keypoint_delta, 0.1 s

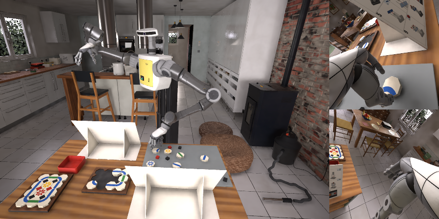R -572 165 1333, 0 100 0, -80 0 -60, 104, tips 9 -10 133, 25 112 135, 7 113 135, -11 113 131. L -57 705 1065, -2 100 -1, 83 2 55, 36, tips 13 -15 134, 16 -87 136, 7 -47 80, -11 -44 71. Base. Camera 1609, 0 37 93, 100 -1 0

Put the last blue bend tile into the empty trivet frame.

R500500500 L500500500496500498504500503t500500500i500500500m500501500r500500500 B500500500
